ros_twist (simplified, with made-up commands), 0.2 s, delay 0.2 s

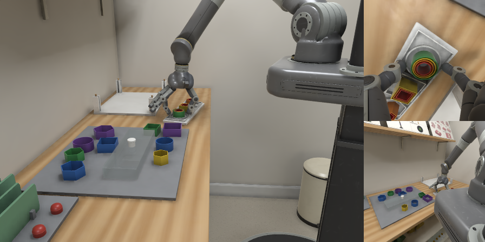R 592 -135 49, 6 4 -100, 78 62 7, 71, tips 0 -48 176, 30 121 160, 0 46 178, -30 122 159. Camera -11 1010 472, 43 -83 -35, -89 -45 -1

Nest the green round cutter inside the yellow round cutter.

twist: {linear: {x: -0.003, y: 0.005, z: 0.067}, angular: {x: 0.00, y: 0.00, z: 0.02}}
gripper: {position: 0.073}
thumb: {thumb_x: 0.000, thumb_y: 0.000, thumb_z: 0.000}
index: {index_x: 0.000, index_y: 0.000, index_z: 0.000}
middle: {middle_x: 0.000, middle_y: 0.000, middle_z: 0.000}
ring: {ring_x: 0.000, ring_y: 0.000, ring_z: 0.000}
